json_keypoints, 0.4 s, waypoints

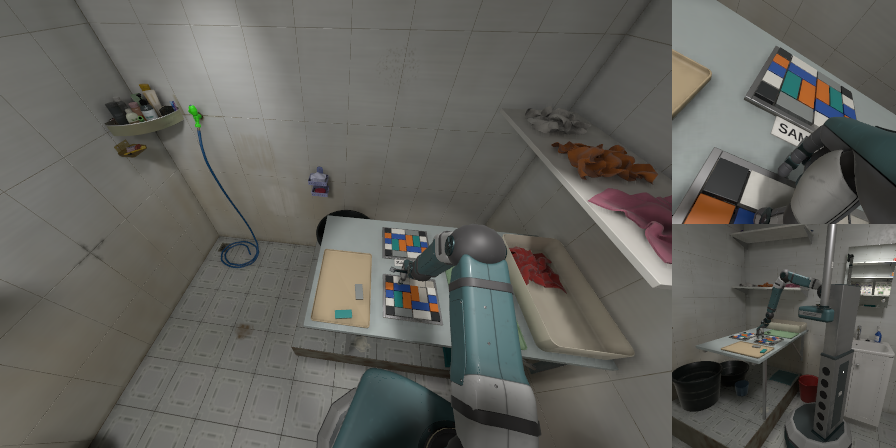R 576 209 889, -17 10 -98, 98 14 -15, 24, tips 16 20 124, 15 74 126, 6 43 73. Base. Camera 8 213 1790, 58 34 -74, 50 -86 0
{"arm": {"points": [595.9, 197.1, 1006.7, 554.0, 205.5, 892.4, 597.3, 211.8, 885.5], "thumb": [15.6, 19.5, 124.2], "index": [15.2, 74.3, 125.8], "middle": [6.1, 43.3, 73.2]}, "base": [0.0, 0.0, 0.000]}

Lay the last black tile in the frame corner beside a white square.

{"arm": {"points": [607.1, 182.6, 1027.1, 566.9, 188.0, 912.1, 609.9, 194.4, 905.8], "thumb": [15.7, 19.6, 124.2], "index": [15.2, 73.8, 125.7], "middle": [6.0, 43.4, 73.7]}}
